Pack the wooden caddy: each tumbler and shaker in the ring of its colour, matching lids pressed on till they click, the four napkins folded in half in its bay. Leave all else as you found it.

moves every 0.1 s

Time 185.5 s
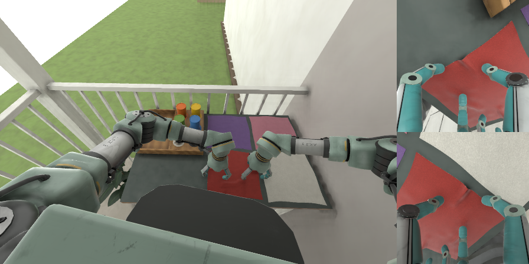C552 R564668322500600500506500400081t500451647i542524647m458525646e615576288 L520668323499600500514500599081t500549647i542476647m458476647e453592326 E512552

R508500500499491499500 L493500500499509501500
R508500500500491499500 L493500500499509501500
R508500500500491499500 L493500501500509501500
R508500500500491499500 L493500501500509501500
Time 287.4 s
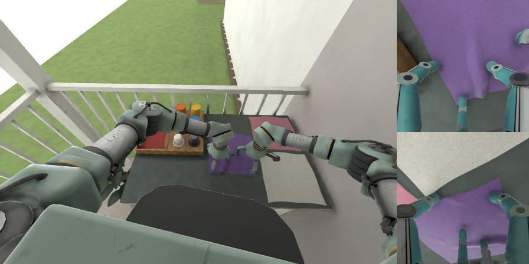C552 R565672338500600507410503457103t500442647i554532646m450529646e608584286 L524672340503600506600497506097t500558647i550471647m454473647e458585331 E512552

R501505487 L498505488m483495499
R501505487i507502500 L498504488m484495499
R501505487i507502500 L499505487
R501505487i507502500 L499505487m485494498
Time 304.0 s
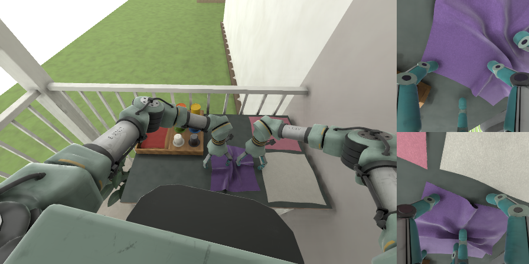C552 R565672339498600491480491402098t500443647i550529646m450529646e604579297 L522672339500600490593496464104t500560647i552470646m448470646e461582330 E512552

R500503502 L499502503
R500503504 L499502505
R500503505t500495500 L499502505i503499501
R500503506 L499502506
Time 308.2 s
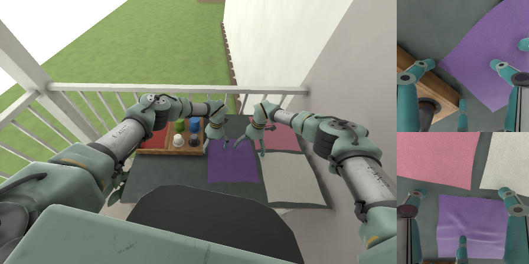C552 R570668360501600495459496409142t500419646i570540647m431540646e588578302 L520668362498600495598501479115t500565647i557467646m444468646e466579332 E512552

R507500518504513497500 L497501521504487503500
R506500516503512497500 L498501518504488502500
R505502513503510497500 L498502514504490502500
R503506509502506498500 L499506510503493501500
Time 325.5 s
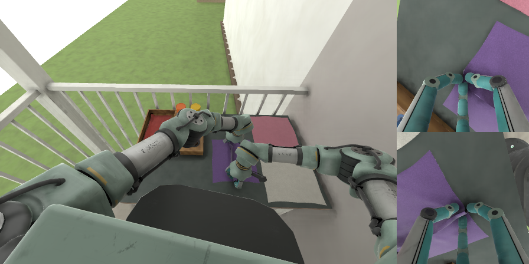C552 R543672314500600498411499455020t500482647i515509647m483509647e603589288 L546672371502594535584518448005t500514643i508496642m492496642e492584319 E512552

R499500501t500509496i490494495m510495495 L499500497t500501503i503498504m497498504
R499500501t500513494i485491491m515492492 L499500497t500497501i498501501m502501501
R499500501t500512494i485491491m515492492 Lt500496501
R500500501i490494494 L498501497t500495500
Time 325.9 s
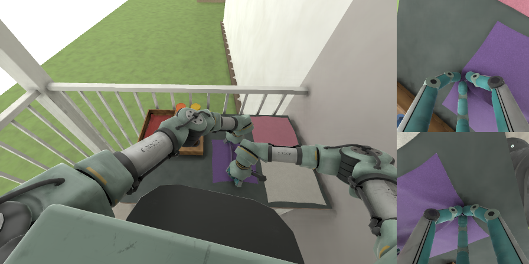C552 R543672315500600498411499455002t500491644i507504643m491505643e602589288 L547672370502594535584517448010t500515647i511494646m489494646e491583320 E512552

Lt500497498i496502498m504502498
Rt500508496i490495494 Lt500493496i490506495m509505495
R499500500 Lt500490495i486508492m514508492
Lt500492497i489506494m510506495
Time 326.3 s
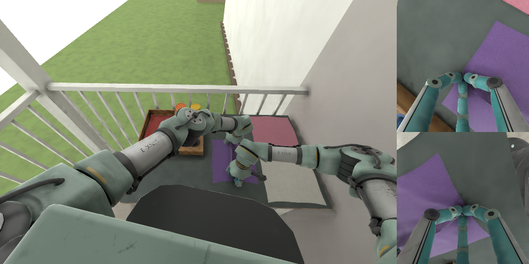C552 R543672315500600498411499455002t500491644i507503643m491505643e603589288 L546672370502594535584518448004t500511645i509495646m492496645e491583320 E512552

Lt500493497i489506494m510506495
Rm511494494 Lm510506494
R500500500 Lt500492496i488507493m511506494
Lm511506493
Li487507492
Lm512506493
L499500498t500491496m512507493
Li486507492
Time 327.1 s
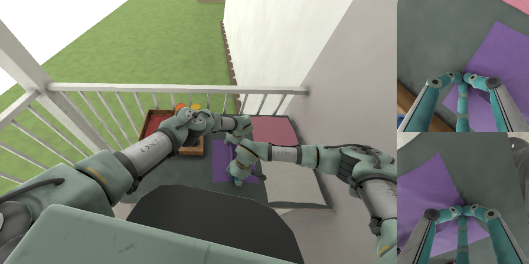C552 R544672315500600498411499455002t500491644i507503643m491505643e602589288 L546672370502594535584517448004t500510645i509495646m492496645e491583320 E512552

Lt500491495i486508491m513507492
Li485508491
Lt500490495
Lm514508491
Lt500490495i485509490
R499500499 L499499499i484509490
R499499499 L499498499m515508491
R499497499 L499496500
R499494500 L499494500
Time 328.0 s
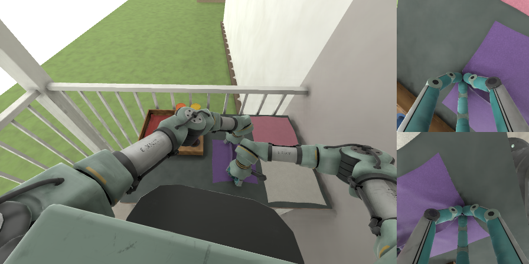C552 R543672315500600498411499455002t500491644i507503643m491505643e602588288 L546672370502594535584518448003t500510645i509495646m492496645e490583320 E512552

R498491500 L498491500
R498489500 L498488499
R498486500 L498485500
R498485500 L498484500
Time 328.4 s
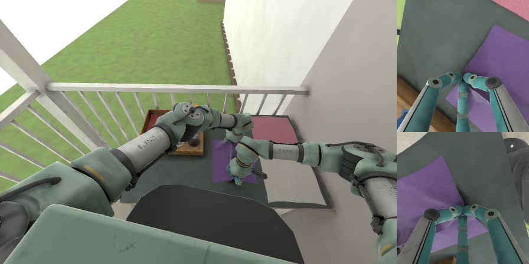C552 R543668315500600498411499455002t500491644i507503643m491505643e603586289 L546668370502594535584518449003t500510645i509495646m493496645e489580323 E512552

R498484500 L498484500
R498484500 L498484500
R499485500 L498485500
R499487500 L499487500
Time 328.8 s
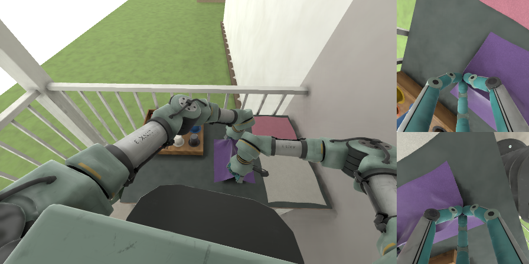C552 R543663316500600498411499455002t500491644i507503643m491505644e604583290 L546662370502594535584518448003t500510645i509495646m493496645e487575325 E512552

R498490500 L499490500
R498493500 L499493500
R499496500 L498495500
hold
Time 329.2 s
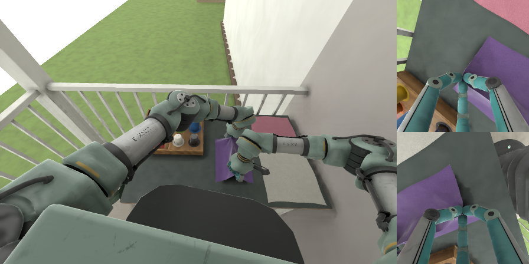C552 R542660316500600498411499455002t500491644i507503643m491505644e604582291 L546660371502594535584518448003t500510645i509495646m493496645e486573326 E512552

hold
hold
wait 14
R499497499 L499497499
R499493499 L499493499
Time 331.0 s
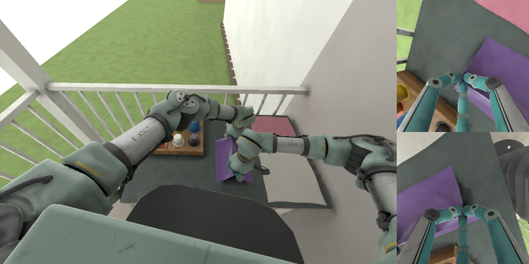C552 R542659316500600498411499455002t500491644i507503643m491505644e604581291 L545659371502594535584518448003t500510645i509495646m493496645e486573326 E512552

R499487499501500500500 L499487500
R499481500 L499481500
R498474501502500501500 L498473502
R497468503 L497468502501501500500
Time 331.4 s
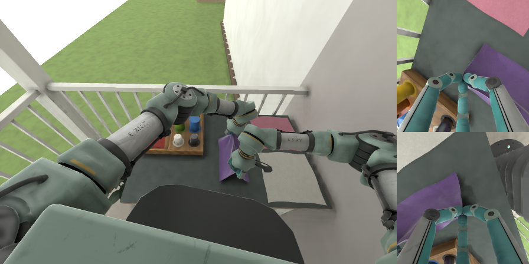C552 R542654316500600499411499455002t500491644i507503643m491505644e605578291 L545654371502594535584518448003t500510645i509495646m493496645e485568328 E512552

R495463504502500501500 L496463505
R494461506502500501500 L494462506501500500500
R494461507502500501500 L493461507
R493462508502500501500e499475507 L492461508501500500500
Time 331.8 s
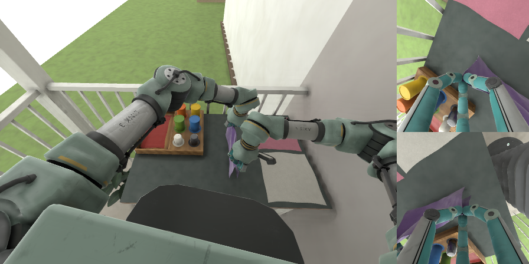C552 R541639319498600502411499455002t500491644i507503643m491505644e606570293 L544639374502593536584518448003t500510645i509495646m493496645e481558331 E512552

R491462510502500502500e497473508 L491462510501500499500
R489463512e494476509 L490463512
R488465515502500501500e493478509 L488464515501500498500
R486466517501500501500 L486466517
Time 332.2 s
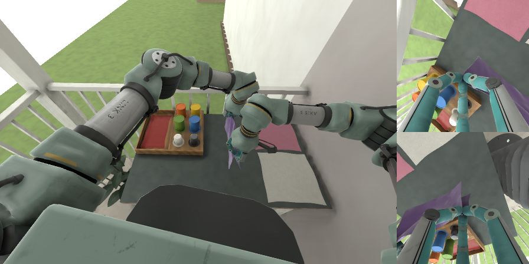C552 R537627324497600504411499455002t500491644i507503643m491505644e605562296 L540626379503593537584518448003t500510645i509495646m493496645e477550333 E512552

R485468519502500501500 L484468519501500498500
R483470520501500502500 L483470521502501498500
R481475523502500502500 L480474523502501498500
R478479526 L478479525502501498500
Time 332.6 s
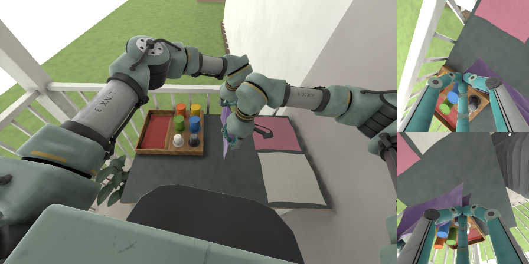C552 R532617332494600506411498455002t500491644i507503643m491505644e600556300 L535617386506592539584517448003t500510645i509495646m493496645e470544335 E512552

R476485527502500501500 L476484527502500498500
R474488529502500501500 L475488528502500498500
R474491529502500502500 L474490529502500498500
R473492528 L473492529501501498500
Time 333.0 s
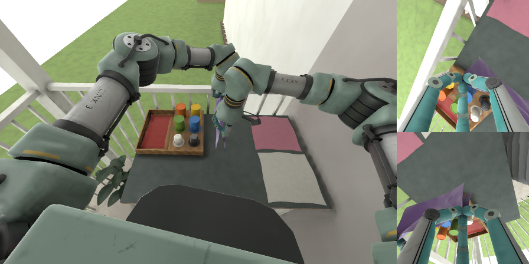C552 R524613341493600507411497455002t500491644i507503643m491505644e591553305 L528613395508591540584516448003t500510645i509495646m493496645e464542336 E512552

R473493528502500502500 L472493529501501498500
R473494528 L472495528502501498500
R473496528502500501500 L472496527502500498500
R474497526 L474497525502500498500
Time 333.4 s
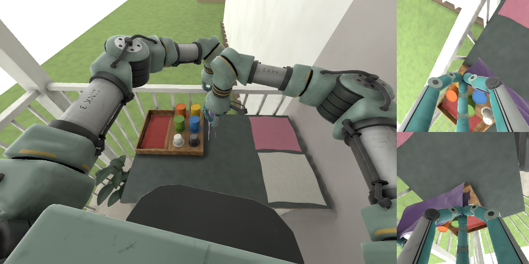C552 R514611353492599509411496455002t500491644i507503643m491505644e580552309 L518611407511590541584514448003t500510645i509495646m493496645e459544338 E512552

R477498522 L477498522501500498500
R482499518501500501500 L482499518
R488500512 L487499512501500499500
R492500507 L492499507
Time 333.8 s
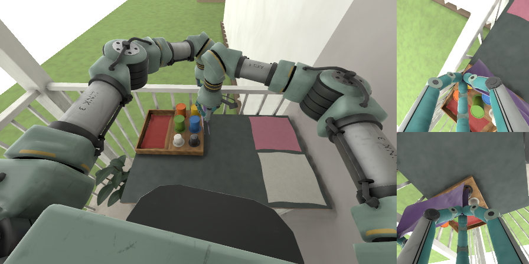C552 R508610359491599509411496455002t500491644i507503643m491505644e571551312 L512610414512590542584513448003t500510645i509495646m493496645e457546338 E512552

R496500503 L496499503
hold
hold
hold
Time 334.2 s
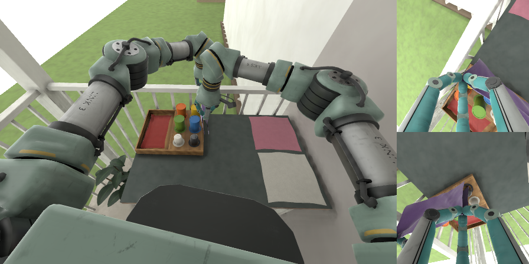C552 R508610360491599510411496455002t500491644i507503643m491505644e570552312 L511610415512590542584513448003t500510645i509495646m493496645e457546338 E512552

hold
hold
hold
R501500499 L500499497
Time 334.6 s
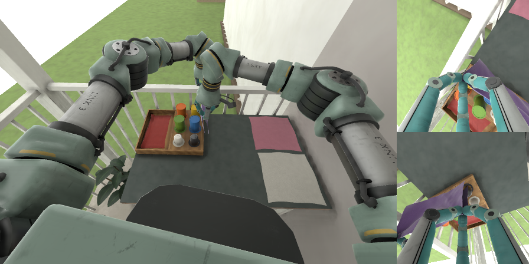C552 R508610360491599510411496455002t500491644i507503643m491505644e570552312 L511610415512590542584513448003t500510645i509495646m493496645e457546338 E512552

hold
hold
Ri489495494
hold
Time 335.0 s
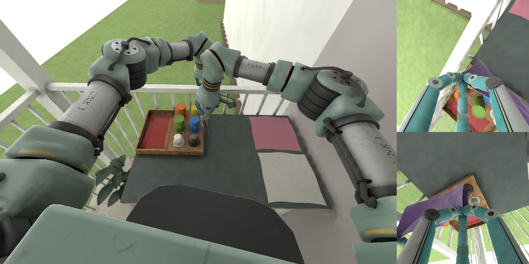C552 R508610360491599510411496455002t500491644i507503643m491505644e570552312 L511610414512590542584513448003t500510645i509495646m493496645e457546338 E512552

hold
hold
Rt500509496 B499504500
B497514500
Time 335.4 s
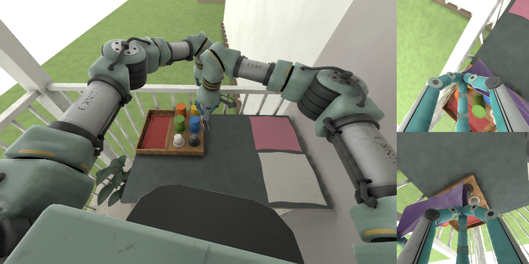C552 R507610360490599510411496455002t500491644i507503643m491505644e569552312 L510610414512590542584513448003t500510645i509495646m493496645e456546338 E512552

B494527500
Ri489494493 B492539500
Rm512493493 B490548501
L496500499 B488554501
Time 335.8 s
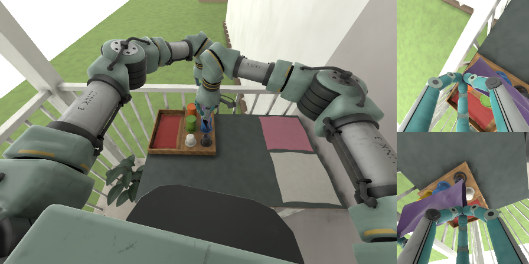C552 R506612360490599509412496453002t500491645i507504644m491505644e572553313 L508611414511590543585513450003t500510645i509495646m493496645e458547337 E512552

B488556501
Rt500509495 B488556500
B489552501
B490546501
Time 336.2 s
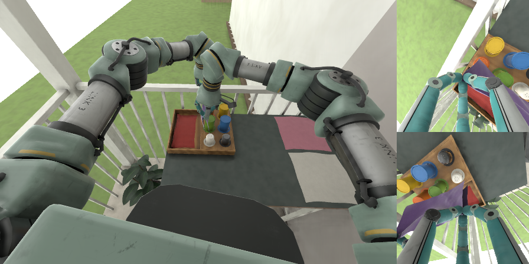C552 R506607363491599509412496452002t500491645i507504644m491505644e572548318 L507607418511590543586513451003t500510645i509495646m493496645e458543340 E512552

B492537501
B495526500
B498512500
hold
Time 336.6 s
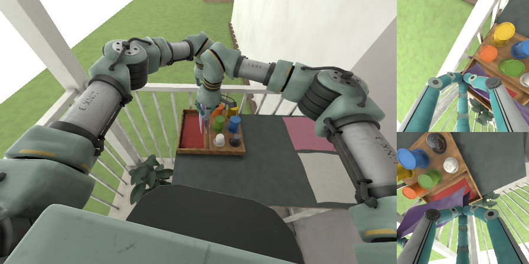C551 R508610358491599509412497453002t500491645i507504644m491505644e573551312 L510610413512590543586513450003t500510645i509495646m493496645e459546335 E512552

hold
hold
hold
hold
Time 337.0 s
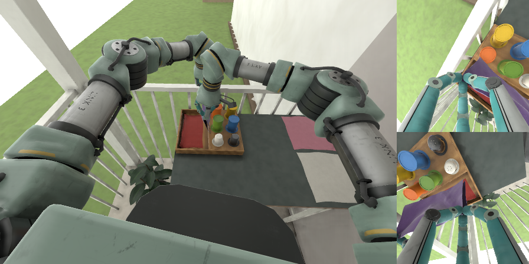C553 R510611359490599509412496453002t500491645i507504644m491505644e573552313 L512611414511590543586513450003t500510645i509495646m493496645e459547336 E511552

hold
hold
hold
hold
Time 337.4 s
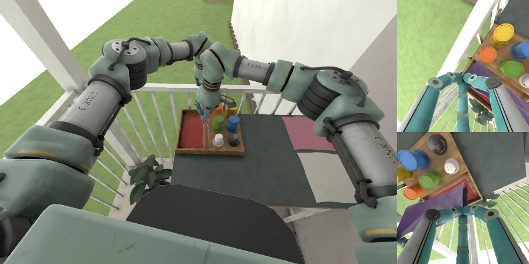C553 R510611359490599509412496453002t500491645i507504644m491505644e573552313 L512611414511590543586513450003t500510645i509495646m493496645e459547336 E512552

hold
hold
hold
hold
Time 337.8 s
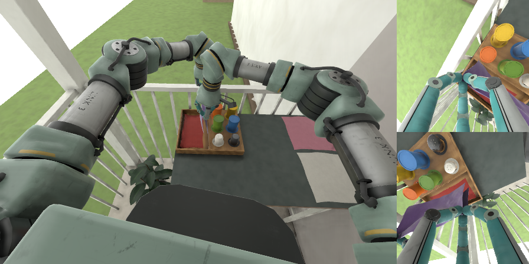C553 R510611359490599509412496453002t500491645i507504644m491505644e573552313 L512611414511590543586513450003t500510645i509495646m493496645e460547336 E512552

hold
hold
hold
hold
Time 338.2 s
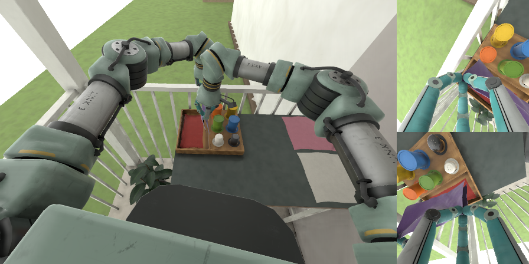C553 R510611359490599509412496453002t500491645i507504644m491505644e573552313 L512611414511590543586513450003t500510645i509495646m493496645e460547336 E512552

hold
hold
hold
hold
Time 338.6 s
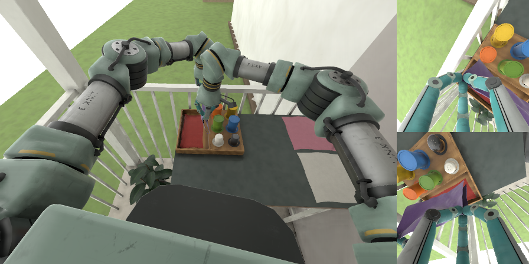C553 R510611359490599509412496453002t500491645i507504644m491505644e573552313 L512611414511590543586513450003t500510645i509495646m493496645e460547336 E512552

hold
hold
hold
hold
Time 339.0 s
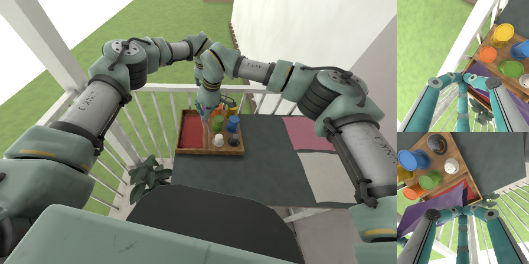C553 R510611359490599509412496453002t500491645i507504644m491505644e573552313 L512611414511590543586513450003t500510645i509495646m493496645e460547336 E512552

hold
hold
hold
hold
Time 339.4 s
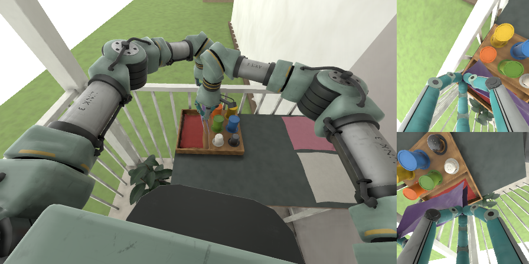C553 R510611359490599509412496453002t500491645i507504644m491505644e573552313 L512611414511590543586513450003t500510645i509495646m493496645e460547336 E512552

hold
hold
hold
hold
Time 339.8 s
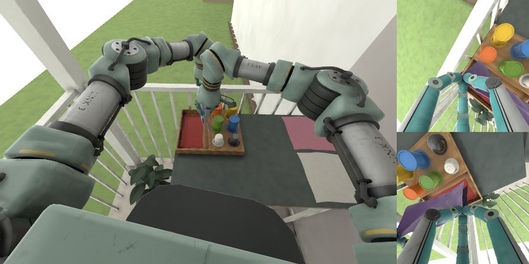C553 R510611359490599509412496453002t500491645i507504644m491505644e573552313 L512611414511590543586513450003t500510645i509495646m493496645e460547336 E512552

hold
hold
hold
hold
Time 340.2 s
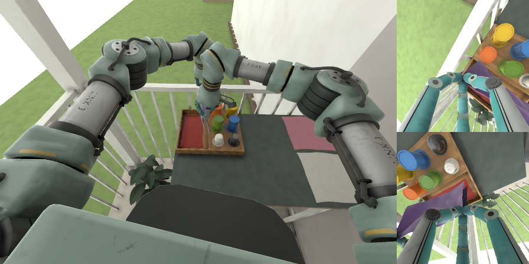C553 R510611359490599509412496453002t500491645i507504644m491505644e573552313 L512611414511590543586513450003t500510645i509495646m493496645e460547336 E512552

hold
hold
hold
hold
hold
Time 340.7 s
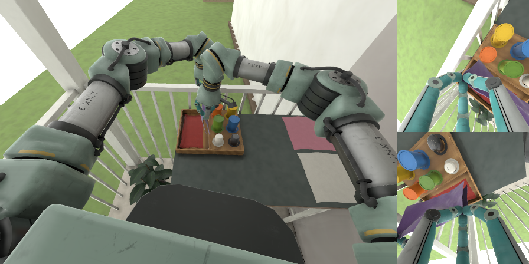C553 R510611359490599509412496453002t500491645i507504644m491505644e573552313 L512611414511590543586513450003t500510645i509495646m493496645e460547336 E512552

hold
hold
hold
hold
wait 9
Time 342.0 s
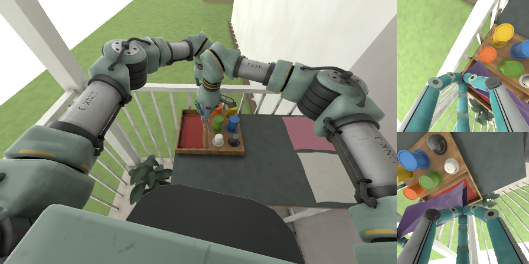C553 R510611359490599509412496453002t500491645i507504644m491505644e573552313 L512611414511590543586513450003t500510645i509495646m493496645e460547336 E512552

hold
hold
hold
hold
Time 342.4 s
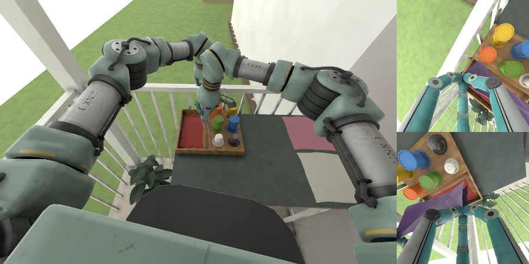C553 R510611359490599509412496453002t500491645i507504644m491505644e573552313 L512611414511590543586513450003t500510645i509495646m493496645e460547336 E512552

hold
hold
hold
hold
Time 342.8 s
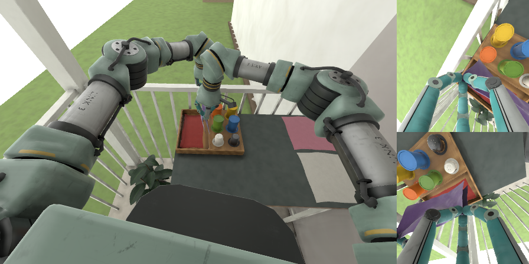C553 R510611359490599509412496453002t500491645i507504644m491505644e573552313 L512611414511590543586513450003t500510645i509495646m493496645e460547336 E512552

hold
hold
hold
hold
hold
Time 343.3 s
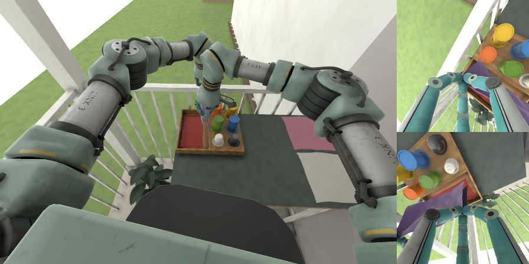C553 R510611359490599509412496453002t500491645i507504644m491505644e573552313 L512611414511590543586513450003t500510645i509495646m493496645e460547336 E512552

hold
hold
hold
hold
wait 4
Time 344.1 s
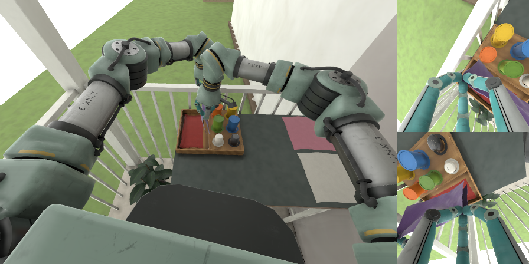C553 R510611359490599509412496453002t500491645i507504644m491505644e573552313 L512611414511590543586513450003t500510645i509495646m493496645e460547336 E512552

hold
hold
hold
hold
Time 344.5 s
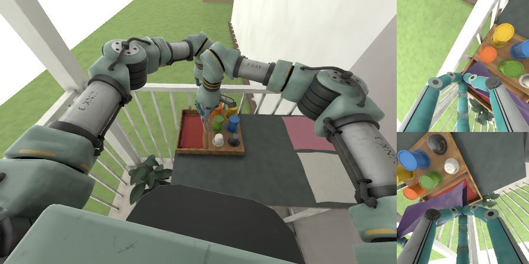C553 R510611359490599509412496453002t500491645i507504644m491505644e573552313 L512611414511590543586513450003t500510645i509495646m493496645e460547336 E512552

hold
hold
hold
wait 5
R500501499 L500501499
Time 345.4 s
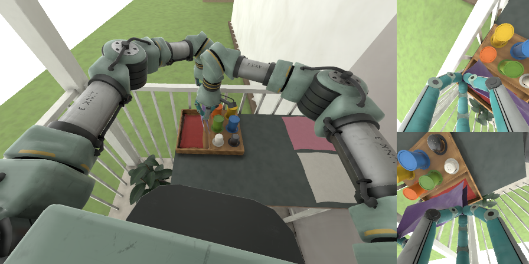C553 R510611359490599509412496453002t500491645i507504644m491505644e573552313 L512611414511590543586513450003t500510645i509495646m493496645e460547336 E512552

R500503499 L500503499
R500506499 L500506499
R500508499 L500508499
R500511499 L500512499
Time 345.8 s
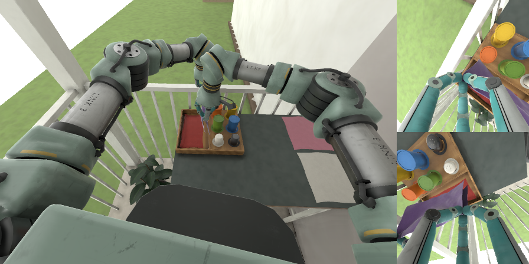C553 R510613359490599509412496453002t500491645i507504644m491505644e573553313 L512613414511590543586513450003t500510645i509495646m493496645e460548336 E512552

R501514499 L501515499
R501517499 L501517500
R501518499 L501517500
R500518500 L500518500
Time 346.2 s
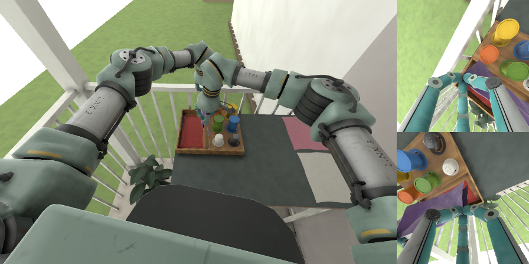C553 R510619359490599509412496453002t500491645i507504644m491505644e573557313 L512619414511590543586513450003t500510645i509495646m493496645e461552336 E512552

R500518499 L500518499
R500517499 L500518499500501500500
R500517499501501500500 L500518499
R500518500 L501517499
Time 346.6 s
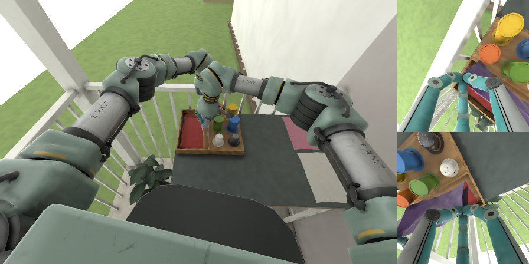C553 R510625359491599510412496453002t500491645i507504644m491505644e573561312 L513625415512590542585513449003t500510645i509495646m493496645e463556335 E512552

R500518499 L500518499
R500518500 L500518499
R500518499 L500518499
R500518499 L500518499
